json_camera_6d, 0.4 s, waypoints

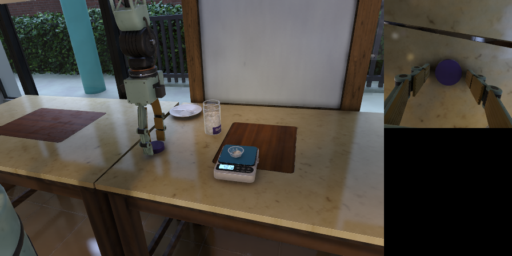R -133 48 951, 8 90 43, 32 -43 84, 92. Camera 476, -9 -90 -43
{"arm": {"position": [-0.133, 0.048, 0.951], "rotation": [-0.944, -0.070, 0.324, 0.321, -0.432, 0.843], "gripper": 0.092}}

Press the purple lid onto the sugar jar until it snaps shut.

{"arm": {"position": [-0.133, 0.051, 0.953], "rotation": [-0.944, -0.067, 0.324, 0.320, -0.435, 0.841], "gripper": 0.092}}
